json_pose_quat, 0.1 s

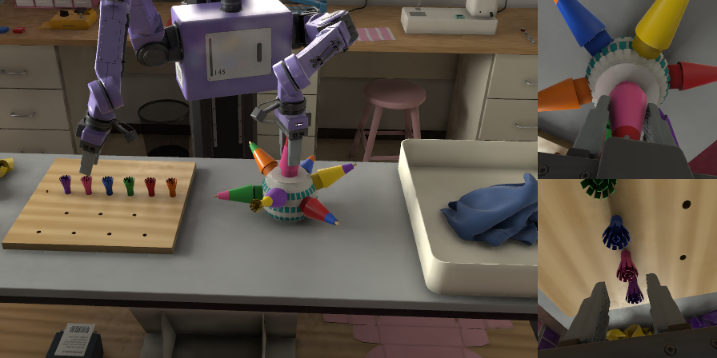R 405 -467 109, -13 -31 -94, 93 -37 -1, 43. L 603 1 167, 0 0 -100, 100 6 0, 41. Base. Camera 1866 -440 940, -81 25 -53, 29 96 0
{"right": {"position": [0.405, -0.467, 0.109], "rotation": [0.093, 0.815, 0.553, -0.145], "gripper": 0.043}, "left": {"position": [0.603, 0.001, 0.167], "rotation": [0.000, 0.685, 0.728, 0.001], "gripper": 0.041}, "base": [0.000, 0.000, 0.000]}

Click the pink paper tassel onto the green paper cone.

{"right": {"position": [0.401, -0.478, 0.073]}, "left": {"position": [0.603, 0.000, 0.163], "rotation": [-0.002, 0.685, 0.729, 0.000], "gripper": 0.035}}
